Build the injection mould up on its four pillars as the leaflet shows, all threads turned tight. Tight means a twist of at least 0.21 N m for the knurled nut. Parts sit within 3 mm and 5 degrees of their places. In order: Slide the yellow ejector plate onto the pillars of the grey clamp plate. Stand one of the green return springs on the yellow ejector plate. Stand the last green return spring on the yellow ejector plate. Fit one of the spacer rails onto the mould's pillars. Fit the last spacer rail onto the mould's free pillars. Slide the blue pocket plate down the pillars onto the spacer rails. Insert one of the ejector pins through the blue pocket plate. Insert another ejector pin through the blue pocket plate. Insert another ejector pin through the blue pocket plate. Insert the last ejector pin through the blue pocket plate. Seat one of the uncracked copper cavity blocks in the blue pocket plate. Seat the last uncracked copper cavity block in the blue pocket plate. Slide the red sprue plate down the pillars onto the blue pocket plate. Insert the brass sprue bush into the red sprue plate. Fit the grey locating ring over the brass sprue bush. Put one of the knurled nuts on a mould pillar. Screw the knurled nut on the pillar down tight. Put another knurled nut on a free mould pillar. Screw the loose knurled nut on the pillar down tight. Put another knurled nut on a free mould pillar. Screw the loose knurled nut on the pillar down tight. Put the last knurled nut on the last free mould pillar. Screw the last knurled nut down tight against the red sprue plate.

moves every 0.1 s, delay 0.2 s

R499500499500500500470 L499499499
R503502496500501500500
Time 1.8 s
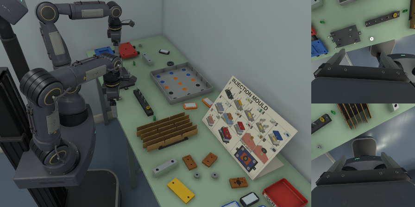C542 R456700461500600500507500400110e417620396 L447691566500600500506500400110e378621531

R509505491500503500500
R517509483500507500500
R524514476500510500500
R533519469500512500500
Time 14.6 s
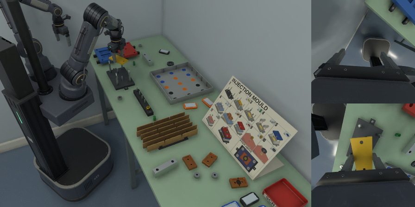C542 R440727601500600500560500580055e431627535 L340728654500600500580500440110e291623614

R499503498500525500500
R499504498500526500500
R499506499500523500500
R499510499500514500500
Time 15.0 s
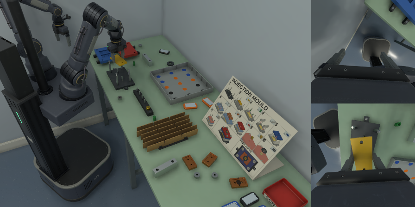C542 R440729600500600500582500557055e431627536 L340728653500600500580500440110e291623614

R499511499500506500500
R499507499
hold
hold
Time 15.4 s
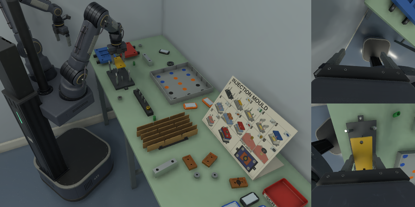C542 R440733600500600500591500542055e431627538 L340728653500600500580500440110e291623614

R500499499
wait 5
R499507500
R499517500501501500500
R499526499
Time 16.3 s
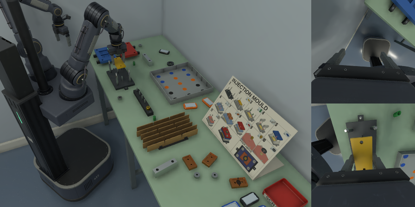C542 R440733600500600500591500542055e432627538 L340728653500600500580500440110e291623614

R500528499
R499527499
R499524500
R499518500
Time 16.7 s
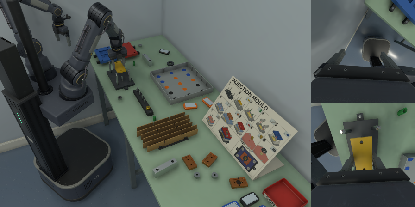C542 R440743600500600500591500541055e435630544 L340728653500600500580500440110e291623614

R500513499
R499507499
hold
hold
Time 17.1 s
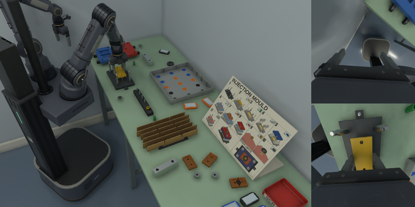C542 R440752600500600500591500541055e438633550 L340728653500600500580500440110e291623614

R500498499
R500499499
R500504499
R500510499
R500514499
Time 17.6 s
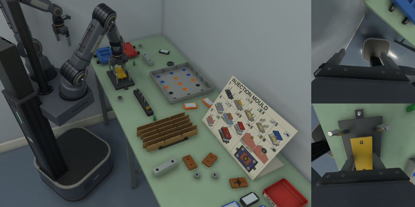C542 R440753600500600500591500541055e438633550 L340728653500600500580500440110e291623614

R499514500
R499512500500500499500
R500509499
R500505499
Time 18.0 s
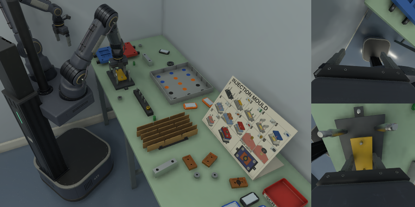C542 R440758600500600500591500541055e440636554 L340728653500600500580500440110e291623614

hold
hold
R500501499500500500513
hold
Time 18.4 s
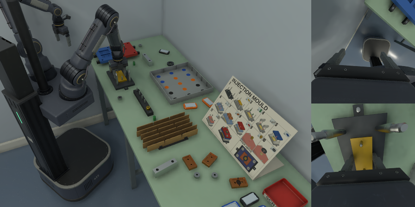C542 R440760600500600500591500542055e440637556 L340728653500600500580500440110e291623614

hold
hold
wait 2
R499494499
R499486499
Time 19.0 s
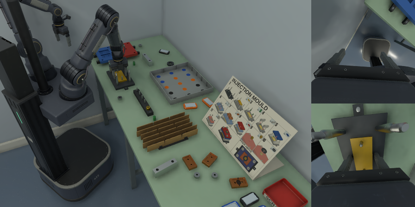C542 R440761600500600500591500542068e440637557 L340728653500600500580500440110e291623614

R500474499
R500461499
R500452500500501500500
R501446502500503500500
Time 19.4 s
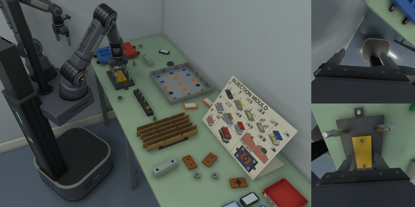C542 R440753600501600500591500542068e438634552 L340728653500600500580500440110e291623614

R504452509500508500472
R509464519500515500500
R514480531500525501500
R520492541500534501500
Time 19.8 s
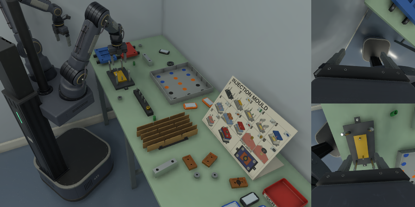C542 R441733603501600500594499534068e432628540 L340728653500600500580500440110e291623614

R523498548500539500500
R525500553500543500500
R524501551501543499500
R523502547501539499500
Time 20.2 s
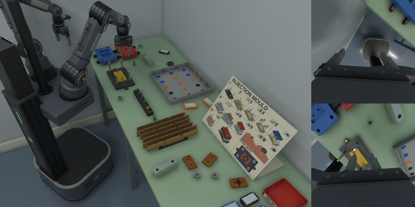C542 R450730620500600500599500485040e434631552 L340728654500600500580500440110e291623614

R518509536501530499500
R513521526501522500500
R507528515501513500500
R503528506501506500500
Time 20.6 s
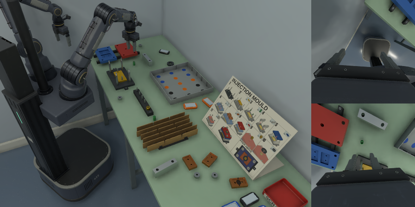C542 R459732639500600500579500438040e435640569 L340728654500600500580500440110e291623614

R501523500
R500517499
R500512499
R500506499
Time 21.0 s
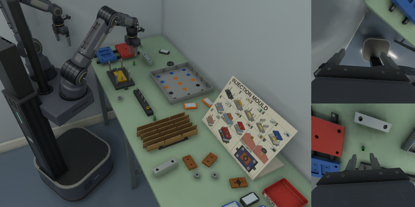C542 R460743641500600500573500432040e437646576 L340728653500600500580500440110e291623614

R500503499
R500501499
hold
hold
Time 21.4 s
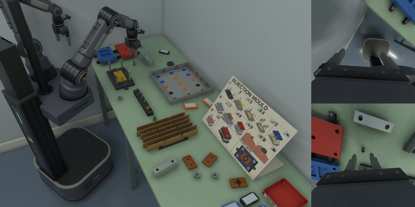C542 R460746642500600501573500432040e437648577 L340728653500600500580500440110e291623614

R499508499
R499518498
R499525498499500500500
R499525499
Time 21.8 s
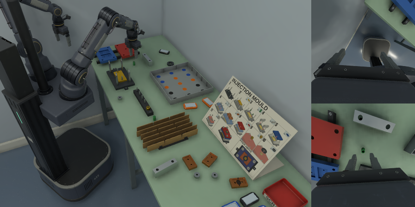C542 R460749641500600501573500432040e437648578 L340728653500600500580500440110e291623614

R499524500
R500520499
R500511499
hold
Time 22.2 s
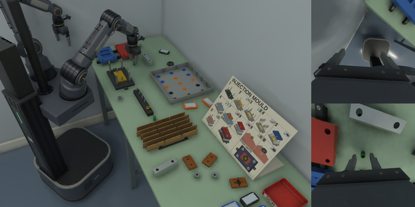C542 R460759641500600500573500432040e439653582 L340728654500600500580500440110e291623614

hold
R500499499500500500460
hold
hold
hold
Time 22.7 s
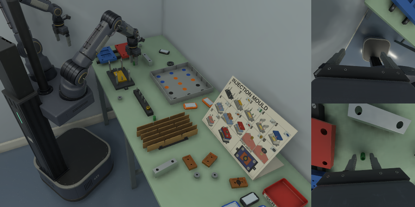C542 R460761641500600500573500432040e439655582 L340728653500600500580500440110e291623614

hold
hold
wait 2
R500490499
R500480499
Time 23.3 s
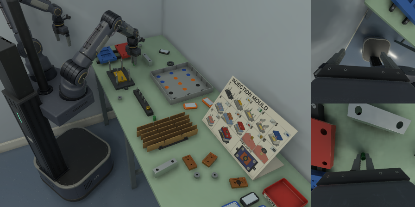C542 R460761641500600500573500432014e439655583 L340728653500600500580500440110e291623614

R499467499
R499456499
R499446499e495479482
R499442497
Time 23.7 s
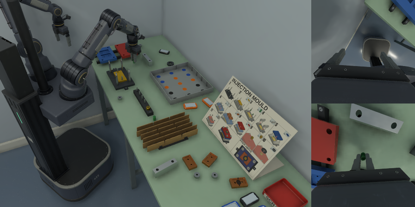C542 R460754641500600500573500432014e438651580 L340728654500600500580500440110e291623614

R497450487500500500500
R492461475
R487477459
R485489447
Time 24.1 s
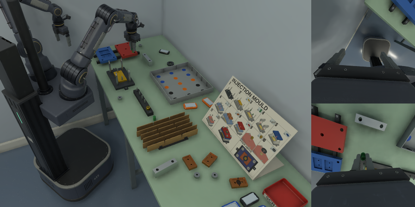C542 R460732639500600500573500432014e435642571 L340728654500600500580500440110e291622614

R483497439
R482500436
R482500437
R482502440
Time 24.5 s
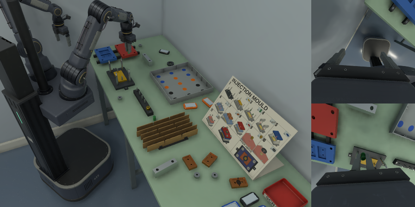C542 R453726620500600500573500432014e431630554 L340728653500600500580500440110e291622614

R485511451
R489521462
R494530478
R497533490
